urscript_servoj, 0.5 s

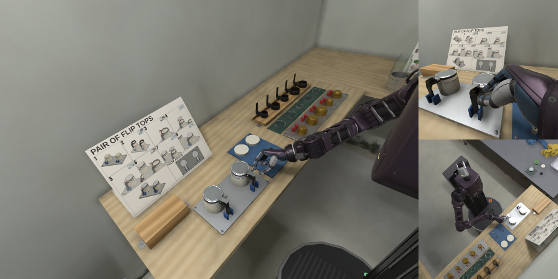R joints 23 39 -69 118 -20 -41 112, 416 26 891, 23 70 -67, 97 -8 24, 6, tips 12 26 105, 13 53 106, 5 36 62, -8 34 55, -18 33 49. Torso joints 730. Base. Camera 150 488 1512, 56 -51 -65, -74 -66 -12
servoj([0.4009, 0.6778, -1.2126, 2.0609, -0.3501, -0.7238, 1.9581])
rq_move(236)
set_thumb([0.012, 0.026, 0.105])
set_index([0.013, 0.053, 0.106])
set_middle([0.005, 0.036, 0.062])
set_ring([-0.008, 0.034, 0.055])
set_little([-0.018, 0.033, 0.049])
set_torso([0.730])
set_base([0.000, 0.000, 0.0000])

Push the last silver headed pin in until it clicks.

servoj([0.3892, 0.7597, -1.1908, 2.1280, -0.3263, -0.7039, 1.9612])
rq_move(234)
set_index([0.012, 0.053, 0.105])
set_ring([-0.009, 0.034, 0.055])
set_little([-0.018, 0.033, 0.050])
set_base([0.000, 0.000, -0.0002])
